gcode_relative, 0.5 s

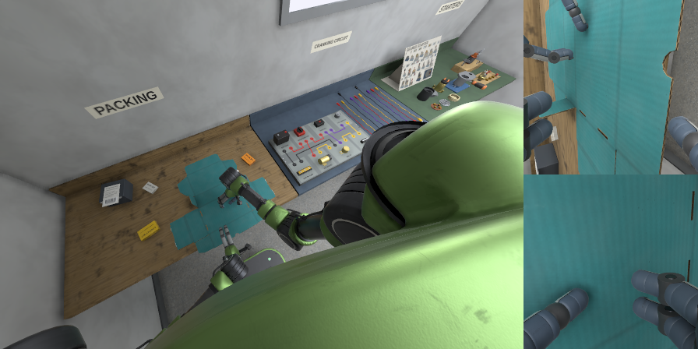R 469 -22 32, -1 54 -84, -2 84 54, 33, tips 0 -26 145, 12 24 146, -12 24 147. L 303 39 54, 86 -3 -51, -51 4 -86, 89, tips 0 54 146, 12 -53 147, -12 -53 147. Base. Camera 87 -30 920, 44 -24 -87, -48 -88 0

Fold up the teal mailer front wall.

T1 G91 G1 X0.2 Y-0.4 Z-0.1 A0.0 B0.0 C0.0 S54.7
T2 G91 G1 X0.3 Y-1.4 Z-4.0 A-0.5 B-0.2 C1.1 S92.2
T2 M100 (thumb) 0.0 0.4 -1.0
